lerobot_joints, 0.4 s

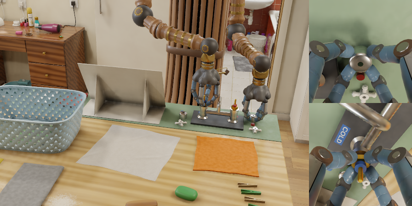R joints -2 40 -78 73 39 -85 80, 520 191 101, -1 0 -100, 99 -13 -1, 22, tips 0 -21 179, 21 1 178, 2 21 178, -22 0 178. L joints 2 -6 23 96 3 -91 -63, 446 432 27, 0 0 -100, -79 62 0, 34, tips 0 28 178, 28 0 179, 0 -25 178, -25 0 178. Torso joints 619. Base. Camera 2168 461 899, -85 -27 -44, -32 95 2
{"right_j1.pos": -1.9, "right_j2.pos": 39.5, "right_j3.pos": -78.2, "right_j4.pos": 73.4, "right_j5.pos": 38.9, "right_j6.pos": -84.6, "right_j7.pos": 79.8, "right_grip.pos": 11, "right_thumb_x.pos": 0.0, "right_thumb_y.pos": -20.8, "right_thumb_z.pos": 178.7, "right_index_x.pos": 21.1, "right_index_y.pos": 0.7, "right_index_z.pos": 178.3, "right_middle_x.pos": 1.6, "right_middle_y.pos": 20.9, "right_middle_z.pos": 178.1, "right_ring_x.pos": -21.6, "right_ring_y.pos": 0.5, "right_ring_z.pos": 178.2, "left_j1.pos": 2.2, "left_j2.pos": -6.2, "left_j3.pos": 22.8, "left_j4.pos": 96.4, "left_j5.pos": 2.6, "left_j6.pos": -90.6, "left_j7.pos": -63.1, "left_grip.pos": 17, "left_thumb_x.pos": 0.0, "left_thumb_y.pos": 28.2, "left_thumb_z.pos": 178.4, "left_index_x.pos": 28.1, "left_index_y.pos": -0.2, "left_index_z.pos": 178.6, "left_middle_x.pos": 0.4, "left_middle_y.pos": -25.0, "left_middle_z.pos": 178.4, "left_ring_x.pos": -25.1, "left_ring_y.pos": -0.1, "left_ring_z.pos": 178.4, "t1.pos": 618.7, "forward.pos": 0.0, "left.pos": 0.0, "turn_left.pos": 0.0}

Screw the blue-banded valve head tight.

{"right_j1.pos": -2.1, "right_j2.pos": 37.4, "right_j3.pos": -75.1, "right_j4.pos": 74.0, "right_j5.pos": 36.0, "right_j6.pos": -85.8, "right_j7.pos": 92.2, "right_grip.pos": 4, "right_thumb_x.pos": 1.0, "right_thumb_y.pos": -2.9, "right_thumb_z.pos": 167.7, "right_index_x.pos": -3.9, "right_index_y.pos": -1.3, "right_index_z.pos": 163.2, "right_middle_x.pos": -3.4, "right_middle_y.pos": -2.1, "right_middle_z.pos": 164.1, "right_ring_x.pos": 2.3, "right_ring_y.pos": 2.4, "right_ring_z.pos": 164.2, "left_j1.pos": 2.1, "left_j2.pos": -6.3, "left_j3.pos": 22.8, "left_j4.pos": 96.6, "left_j5.pos": 2.6, "left_j6.pos": -90.7, "left_j7.pos": -63.0, "left_grip.pos": 10, "left_thumb_x.pos": 2.0, "left_thumb_y.pos": 16.1, "left_thumb_z.pos": 172.4, "left_index_x.pos": 13.0, "left_index_y.pos": -2.2, "left_index_z.pos": 171.9, "left_middle_x.pos": -1.4, "left_middle_y.pos": -6.0, "left_middle_z.pos": 168.4, "left_ring_x.pos": -4.2, "left_ring_y.pos": 1.7, "left_ring_z.pos": 167.4, "t1.pos": 618.4, "forward.pos": 0.0, "left.pos": 0.0, "turn_left.pos": 0.0}
